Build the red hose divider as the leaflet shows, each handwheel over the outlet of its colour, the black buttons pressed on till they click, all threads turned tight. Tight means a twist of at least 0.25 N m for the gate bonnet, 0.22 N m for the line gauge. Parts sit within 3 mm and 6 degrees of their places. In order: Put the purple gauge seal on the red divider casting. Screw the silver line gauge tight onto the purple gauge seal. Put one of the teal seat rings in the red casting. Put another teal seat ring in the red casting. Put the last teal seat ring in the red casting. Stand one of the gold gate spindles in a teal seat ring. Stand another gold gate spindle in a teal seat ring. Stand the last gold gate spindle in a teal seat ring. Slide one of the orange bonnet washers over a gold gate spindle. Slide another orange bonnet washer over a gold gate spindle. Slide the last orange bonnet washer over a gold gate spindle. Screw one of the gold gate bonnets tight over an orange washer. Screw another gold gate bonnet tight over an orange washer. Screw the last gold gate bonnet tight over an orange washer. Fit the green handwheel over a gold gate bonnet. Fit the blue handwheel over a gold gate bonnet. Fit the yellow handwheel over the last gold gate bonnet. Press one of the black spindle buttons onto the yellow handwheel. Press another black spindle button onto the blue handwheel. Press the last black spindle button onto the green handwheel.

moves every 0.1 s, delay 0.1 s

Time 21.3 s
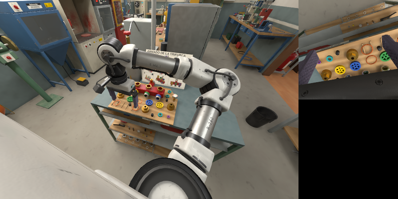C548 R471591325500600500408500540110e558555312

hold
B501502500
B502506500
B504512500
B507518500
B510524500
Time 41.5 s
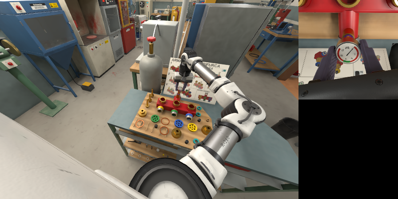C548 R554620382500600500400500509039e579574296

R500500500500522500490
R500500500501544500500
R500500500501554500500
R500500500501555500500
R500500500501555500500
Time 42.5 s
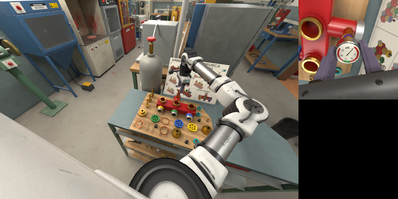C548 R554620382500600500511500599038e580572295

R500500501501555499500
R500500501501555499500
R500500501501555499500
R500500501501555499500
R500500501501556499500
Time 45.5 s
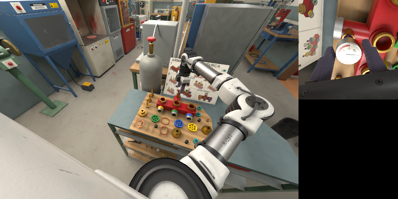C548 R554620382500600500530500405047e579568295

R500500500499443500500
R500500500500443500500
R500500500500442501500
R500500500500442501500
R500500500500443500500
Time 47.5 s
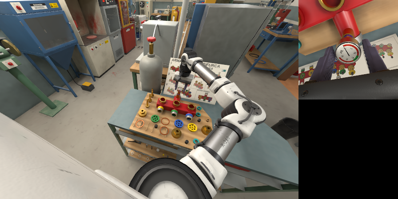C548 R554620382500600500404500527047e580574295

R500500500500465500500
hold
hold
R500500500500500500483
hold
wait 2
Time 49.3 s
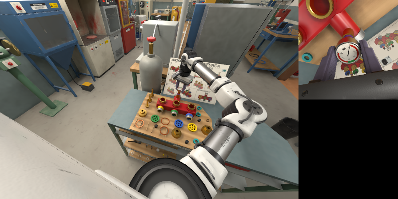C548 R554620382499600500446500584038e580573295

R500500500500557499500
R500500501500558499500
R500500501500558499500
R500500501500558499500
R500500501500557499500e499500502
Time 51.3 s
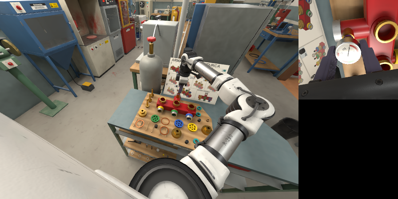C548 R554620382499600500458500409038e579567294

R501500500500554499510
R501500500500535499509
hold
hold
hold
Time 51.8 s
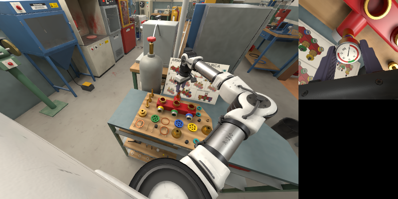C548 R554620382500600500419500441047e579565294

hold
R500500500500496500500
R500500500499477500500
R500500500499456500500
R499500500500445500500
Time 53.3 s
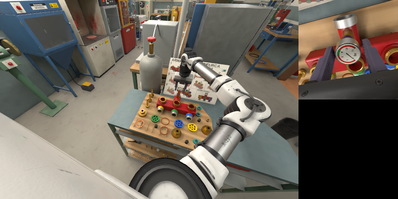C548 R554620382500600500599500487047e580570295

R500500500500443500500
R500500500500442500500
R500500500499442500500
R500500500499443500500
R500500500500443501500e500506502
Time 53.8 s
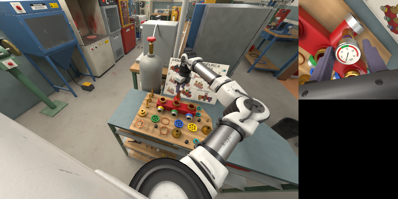C548 R554620382500600500562500579047e579571295

R500500500500443501500
R500500500500442500500
R500500500500442500500
R500500500499443500500
R500500500499443500500
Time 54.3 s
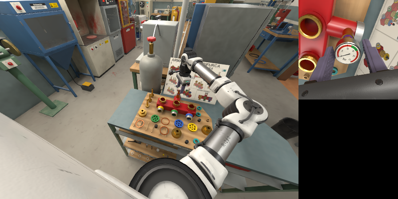C548 R554620382500600500464500593047e580573295

R500500500499442500500
R500500500500442501500
R500500500500443501500
R500500500500443500500
R500500500500446500500e500505501
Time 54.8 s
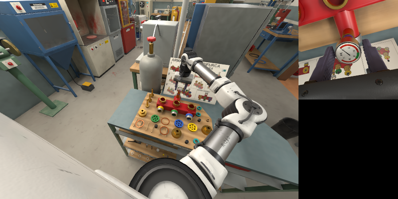C548 R554620382500600500401500517047e580573295

R500500500499465500500
R500500500
R500500500500498500500
R500500500500500500483
hold
hold
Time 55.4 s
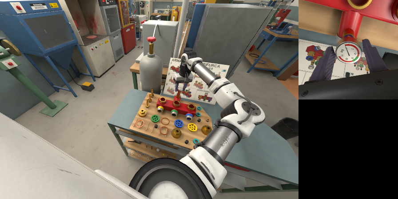C548 R555620382500600500401500486047e579575296

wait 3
R500500500
hold
R500500500500500500490
hold
hold
R500500500501523500500
R500500500501546499500
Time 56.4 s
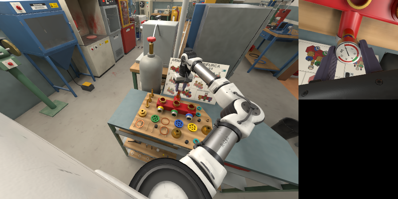C548 R554620382500600499401500488038e580575296

R500500500501557499500
R500500500500557499500
R500500500500557499500
R500500500500558499500
R500500500500558499500
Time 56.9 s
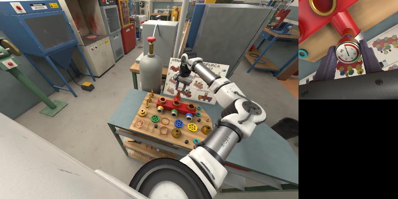C548 R554620382499600500437499578038e580574295

R500500500500558499500
R500500500500557499500
R499500500500557499500
R499500501500558499500e499500501
R499500501500558499500
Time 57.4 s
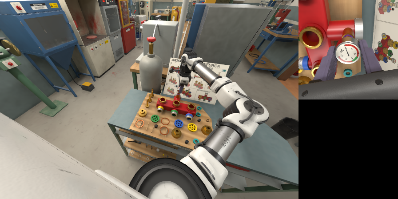C548 R554621382500600500535500594038e580572295

R500500501500557499500
R500500501500557500500
R500500501501558500500
R500500502501558499500
R500500502501558499500
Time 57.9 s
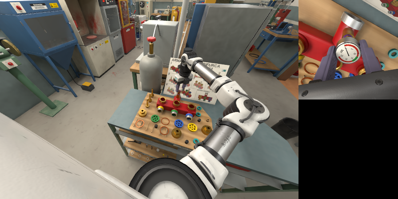C548 R554620381499600500598501517038e580571295

R500500502501558499500
R501500502501558499500
R501500502501557498500
R501500501500557498500
R501500501500558499500e499498501
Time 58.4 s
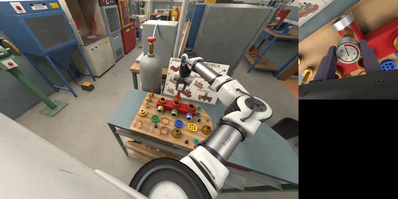C548 R554621382499600500566501424038e580569295

R501500501500558499500
R501500501500558499500
R501500501500558499500
R502500501500558499500
R501500500500557499500
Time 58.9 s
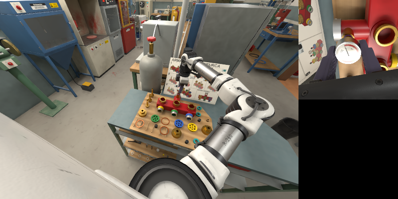C548 R554620382499600500468500405038e579567294

R501500500500554499510
R501500500499535499500
hold
R501500500500502500500
R500500500500497500500
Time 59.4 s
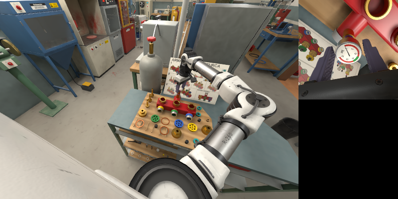C548 R554620382500600500419500441048e579565295

R500500500500479500500
R499500500500459500500e501507501
R500500500500449500500
R500500500500448500500
R500500500500448500500
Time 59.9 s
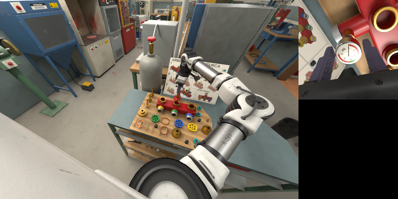C548 R554620382500600500464500407048e579567295

R500500500500448500500
R500500500499447500500
R500500500499447500500
R500500500500447500500
R500500500500448501500
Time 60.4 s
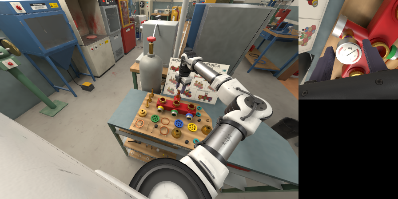C548 R554620382500600500562500422048e579569295

R500500500500448501500
R500500500500448500500
R500500500500447500500
R500500500499447500500e500507501
R500500500499448500500
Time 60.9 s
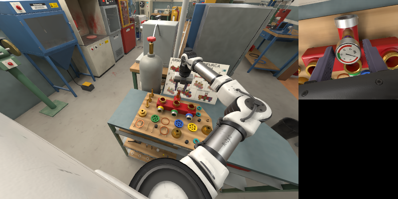C548 R554620382500600500600500495048e580571295

R500501500500451500500
R500500500500468500500
hold
hold
R500500500500500500482
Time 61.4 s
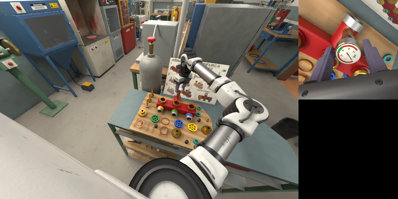C548 R554621382500600500587500549048e580572295

hold
hold
hold
hold
hold
R500500500500504500500
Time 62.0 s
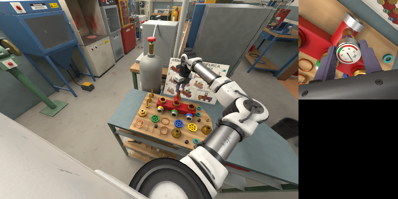C548 R554621382500600500587500550038e580572295

R500500500500521500500
R500500500500540500500
R500500500501550500500
R500500500501553500500
R500500500501553500500
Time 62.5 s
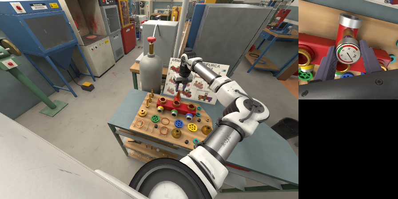C548 R554621382500600500600500495038e580571295

R500500500500553500500
R500500500500552499500
R500500500500552499500
R500500500500553499500
R500500500500553499500
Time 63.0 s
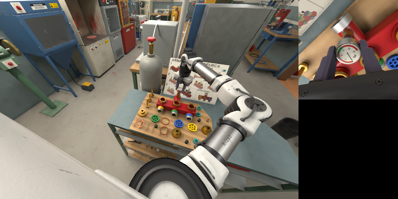C548 R554621382500600500554500416038e579569295

R500500500500553499500e499499501
R500500500500553499500
R500500500500554499500
R501500500500555500500
R501501500500555500500
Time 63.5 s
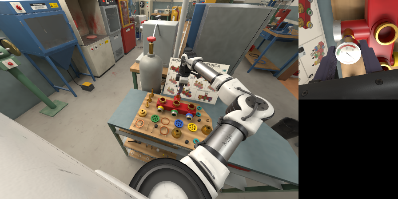C548 R554620382500600500465500406040e579567294

R501501500500551500500
R500500501500533500500
R500500501500515500500
hold
hold
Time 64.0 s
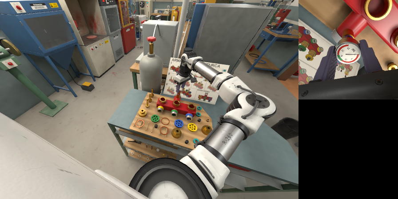C548 R554621382500600500419500441038e579566295

R501500500500501500510
R501500500500501500509
hold
hold
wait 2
R499499500
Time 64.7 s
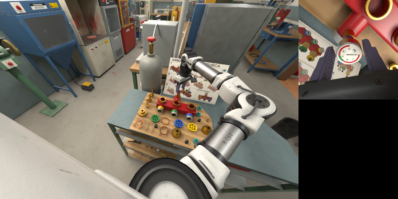C548 R555621382500600500419500442047e579566294

R499492500
R501483500
R510479496
R520483491500500500497
R534496485
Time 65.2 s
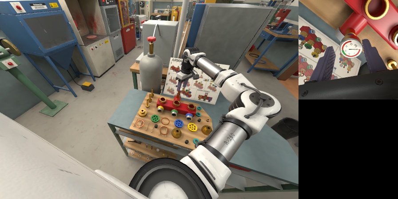C548 R558613380500600500419500442047e580562292

R544511481
R547524479
R545530480e517519476
R544533481
R543534481
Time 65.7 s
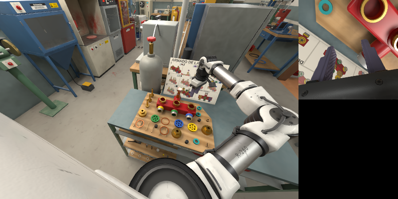C548 R582625370500600500419500442044e588569280

R539536483
R531537486
R518531492
R507523497
R501512500
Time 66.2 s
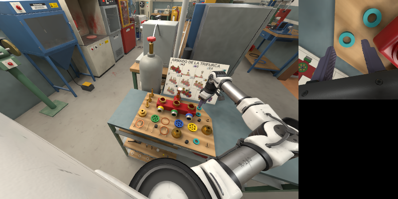C548 R595641364500600500419500442044e592577274

R500505500
hold
hold
R500506502
R500513504
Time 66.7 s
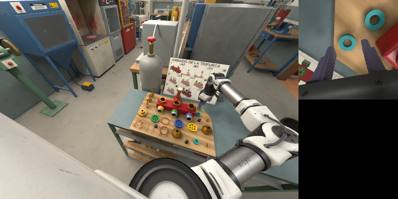C548 R595644365500600500419500442044e592578274

R500518504
R500517502
R500511500
hold
hold
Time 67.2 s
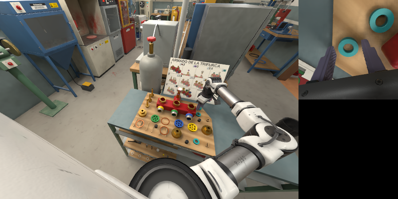C548 R595650366500600500419500442044e591581276

R501500500500500500484
hold
hold
hold
hold
hold
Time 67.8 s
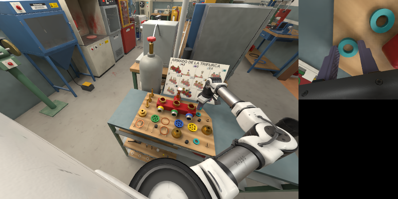C548 R595650366500600500419500442032e591581276

R500501500500500500495
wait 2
R499493499500499500500
R498485499500497500500
R495471498500489500500
R490463496500480500500
R484461493500469500500
R479466490499461501500
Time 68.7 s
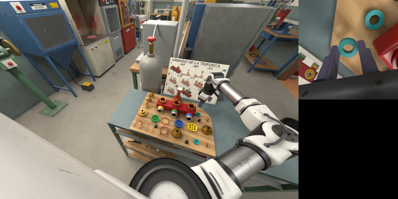C548 R592637364500600500433501426032e592574273

R478474490499457501500
R477482490499456501500
R477489490500456500500e503501491
R477494489500456500500e503503492
R478499490500457501500
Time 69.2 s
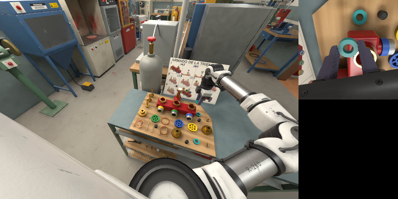C548 R579627358501600500512500401032e593571268

R479500491499459501500
R483500492500468501500
R489500495500479500500
R495500498500490500500
hold
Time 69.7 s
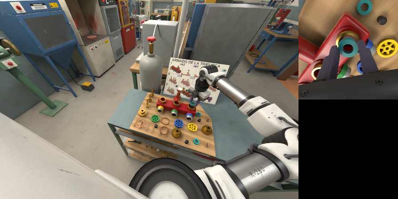C548 R572626355500600500557500418032e594571267

R500500500
R500500500500500500500
R500501500
R500504500
R500507500
R501508500
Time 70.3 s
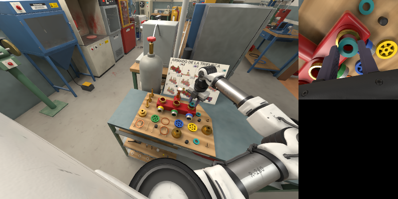C548 R572628355500600500558500419032e594572267

R500507500
R500506500
R500505500500500500510
R500503500
R500502500
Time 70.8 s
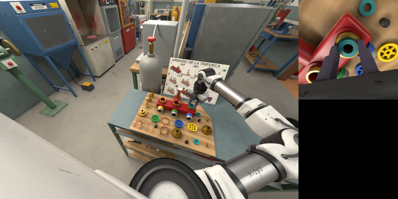C548 R572631355500600500558500419032e594573267

hold
hold
hold
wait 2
R502494499500502500503
R505489499500505500500
